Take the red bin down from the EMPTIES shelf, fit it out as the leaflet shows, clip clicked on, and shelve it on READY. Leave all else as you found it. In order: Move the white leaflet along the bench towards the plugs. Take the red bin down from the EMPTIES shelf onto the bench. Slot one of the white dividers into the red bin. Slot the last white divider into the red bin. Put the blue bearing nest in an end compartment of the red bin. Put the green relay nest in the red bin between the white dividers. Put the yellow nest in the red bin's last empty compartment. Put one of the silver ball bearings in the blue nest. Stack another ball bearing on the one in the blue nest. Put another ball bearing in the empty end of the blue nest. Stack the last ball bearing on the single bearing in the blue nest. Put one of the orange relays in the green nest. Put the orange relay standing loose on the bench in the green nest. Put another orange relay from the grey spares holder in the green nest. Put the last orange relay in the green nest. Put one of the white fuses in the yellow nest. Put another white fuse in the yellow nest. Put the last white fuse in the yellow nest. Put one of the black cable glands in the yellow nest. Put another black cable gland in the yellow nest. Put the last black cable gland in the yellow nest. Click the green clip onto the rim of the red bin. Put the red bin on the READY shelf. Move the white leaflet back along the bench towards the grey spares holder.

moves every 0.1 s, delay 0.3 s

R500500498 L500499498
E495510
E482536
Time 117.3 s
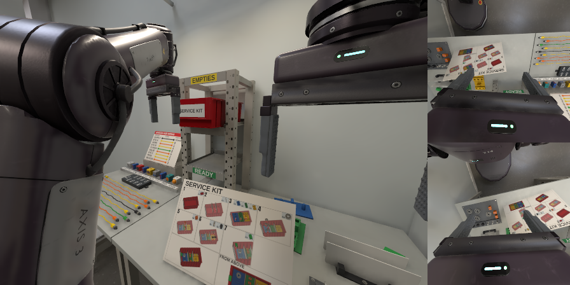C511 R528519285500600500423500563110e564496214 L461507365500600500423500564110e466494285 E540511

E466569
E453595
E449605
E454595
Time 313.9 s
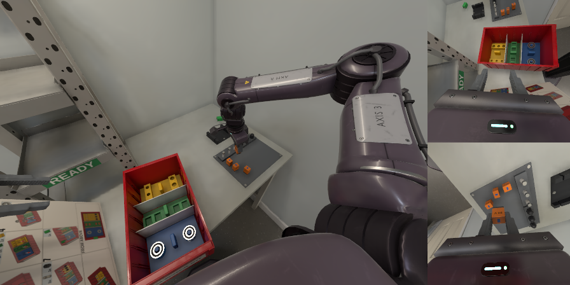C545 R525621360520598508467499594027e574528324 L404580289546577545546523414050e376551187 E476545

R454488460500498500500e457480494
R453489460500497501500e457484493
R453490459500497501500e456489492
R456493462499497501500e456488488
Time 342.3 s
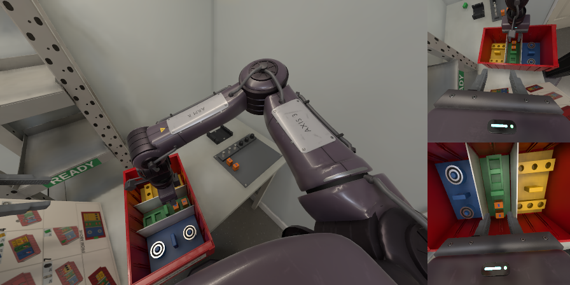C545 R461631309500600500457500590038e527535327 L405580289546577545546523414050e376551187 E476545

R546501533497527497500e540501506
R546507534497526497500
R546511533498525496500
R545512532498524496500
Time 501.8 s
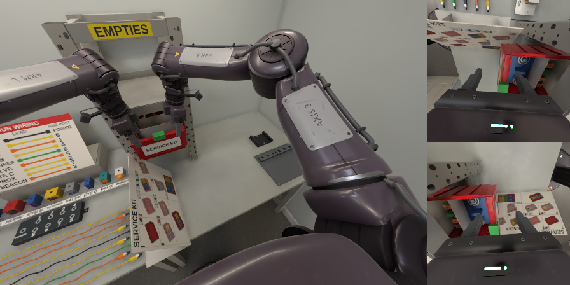C545 R458601371482598497543505410076e530524322 L424601355510599510459495591075e416523271 E476545

R549505477499500511500 L505495498
R548506475499500511500 L502497497
R545506475499500510500
R544506476499500509500
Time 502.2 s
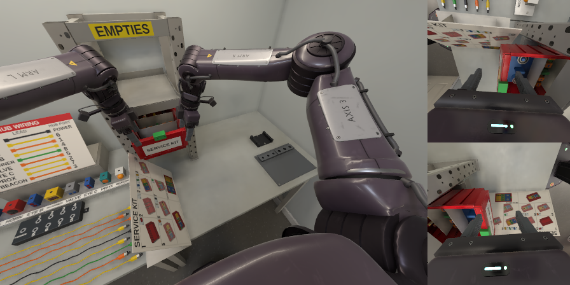C545 R471603364471596497542510410076e556525325 L425599355511599510460495591075e416522270 E476545

R544506476499500509500 L497501498
R545505476499499510500
R546505476499499510500
R543505477499500509500
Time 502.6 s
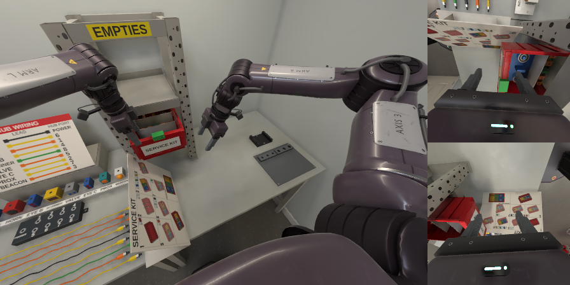C545 R491606355456590496540516410076e586533319 L424598355510599510460495591075e415522271 E476545

R538504479499500509500
R527502485499500507500
R516502490499500505500
R506501495499500503500
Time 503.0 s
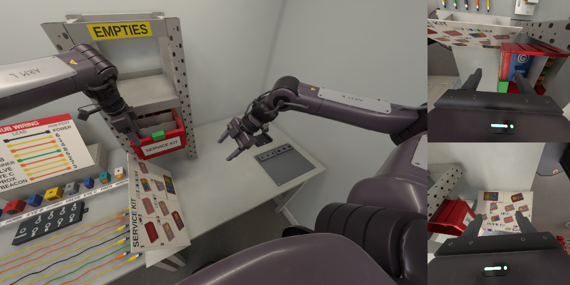C545 R511609345443582495538521410076e610548301 L424599355510599510460495591075e416522271 E476545

hold
hold
hold
hold
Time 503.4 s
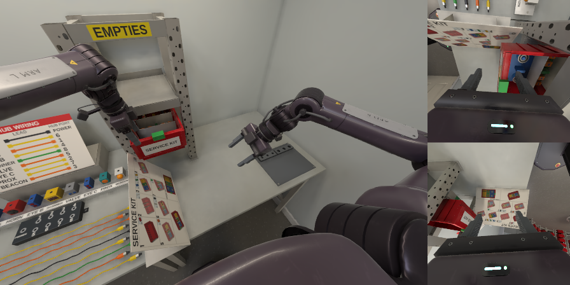C545 R519610341436576495535523409076e616556290 L424599356510599510459495591075e415523272 E476545

hold
hold
R498498498 L499499497
hold
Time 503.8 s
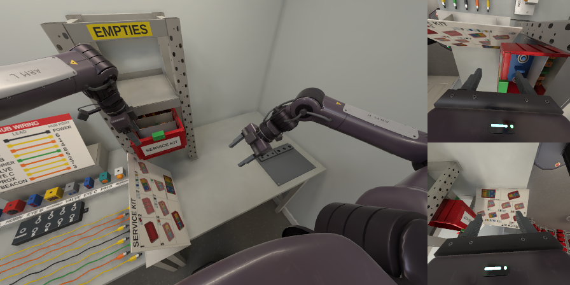C545 R520610341436577494535523409076e617556289 L424599356510599510460495591075e416523271 E476545

hold
hold
hold
B501496493
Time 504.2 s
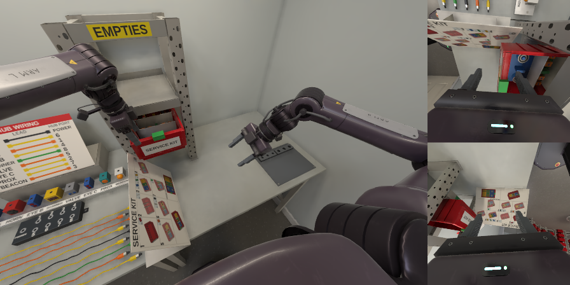C545 R519609341436577494535523409076e616556290 L424598355510599510459495591075e416522271 E476545

B504487478
B507476460
B510468448
R508502503500500501500 L508500503 B511464442
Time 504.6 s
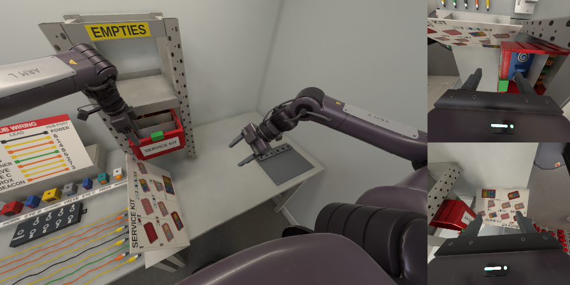C545 R520609341436577495536523409076e617556291 L424598356511599510459495591075e416523271 E476545

B510464443
B509470452
B506480467
B502492485
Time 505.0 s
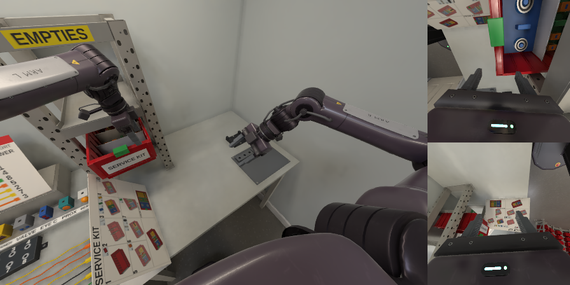C545 R520610341436577494535523409076e613556290 L424599356510599509460496591075e414523267 E476545

hold
R493498496
hold
hold
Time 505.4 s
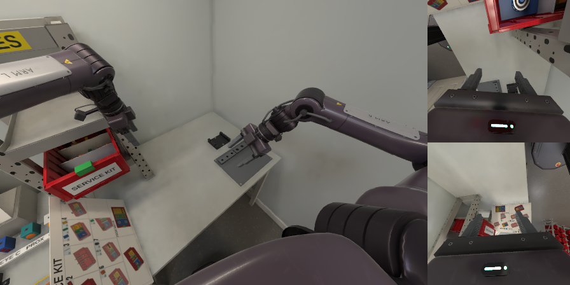C545 R517609339435576495535524409076e614556288 L422598354510599510459495591075e411522269 E476545

hold
hold
hold
hold
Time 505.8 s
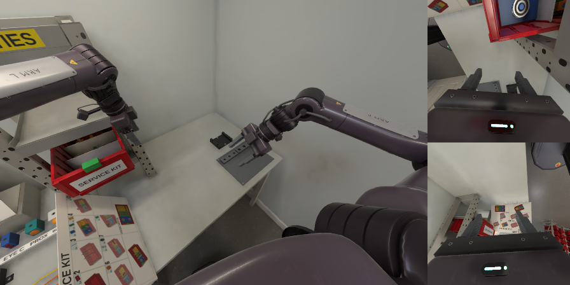C545 R520609341436577495535523409076e618556290 L424599356511599510460496591075e417523272 E476545

hold
E501500
E516500
L503500499 E544500
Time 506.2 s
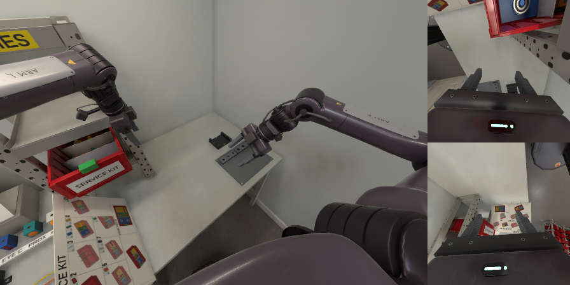C545 R519609341436576495536524410076e616556289 L423598355510599510459495591075e415522271 E476545

R502500499 E577500
E602500
E611500
E601500
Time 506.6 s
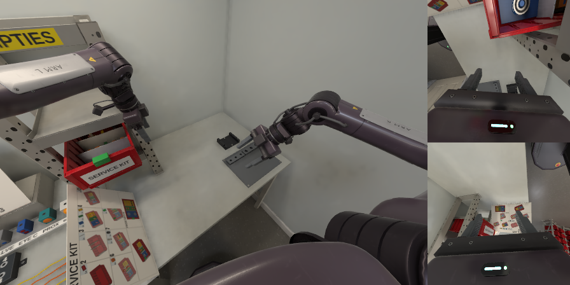C545 R531610338436576502526523406076e622556277 L438599363511599508470495595075e420523280 E482545

E572500
hold
hold
hold
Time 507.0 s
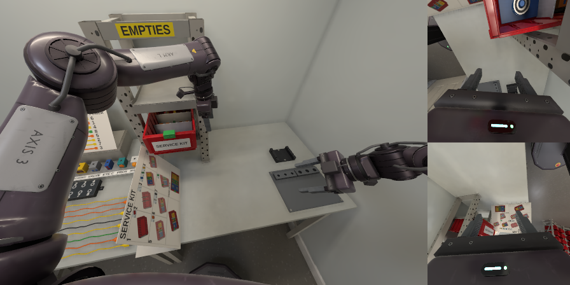C545 R575610313443577530482523405076e630556218 L502598377514599503514495599075e450522310 E508545

hold
hold
hold
hold
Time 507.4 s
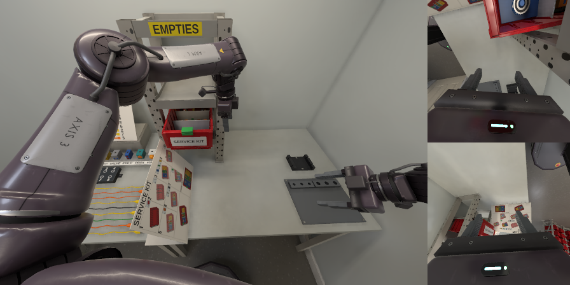C545 R582610306446576535473523407076e628556206 L515599376514599501523495597075e457522314 E513545

L480503490499485497475
L463506481499471494500
L450507476499467491500
L445508474498468491500e420514490
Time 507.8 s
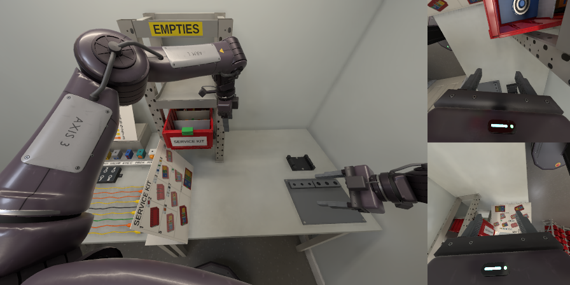C545 R582610306446576535473523407076e628556206 L514599375514599502520495598075e457523314 E513545

L445509472497470491500e429516482
L449510472496471491500e434520475
L450512473495472491500e439524469
L449513473495472491500e443526462
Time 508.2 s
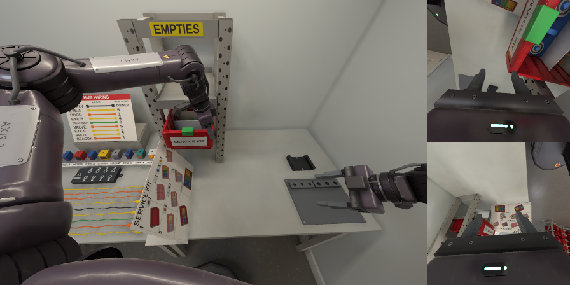C545 R582609306446577535473524407076e629556206 L493603365524597509471498596052e423527313 E513545

L448513473494473491500
L446514473494474490500
L447516473494474489500
L448517474493473489500
